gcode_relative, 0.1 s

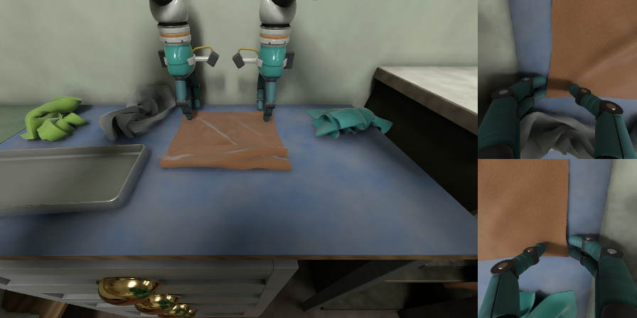R 606 -70 839, 2 0 -100, 100 1 2, 35, tips 0 -26 145, 12 25 146, -12 25 146. L 612 127 841, 3 0 -100, -100 1 -3, 34, tips 0 26 146, 12 -26 147, -12 -25 147. Base. Head 0 43. Camera 191 0 1049, 73 0 -68, 0 -100 0

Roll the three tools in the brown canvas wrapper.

T2 G91 G1 X0.0 Y0.0 Z0.0 A0.0 B0.0 C0.0 S34.2
